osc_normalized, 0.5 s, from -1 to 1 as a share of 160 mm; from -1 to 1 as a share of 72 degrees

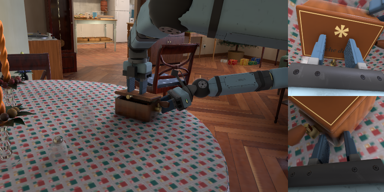R 663 341 795, 27 89 -37, 96 -29 0, 32. L 711 426 861, -1 0 -100, -88 -47 1, 40. Camera -40 901 1142, 78 -53 -33, -55 -84 4

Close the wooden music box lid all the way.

[0.000, 0.002, 0.000, 0.000, 0.000, 0.000, 0.33, -0.003, 0.006, -0.092, 0.000, 0.000, 0.000, 0.15]
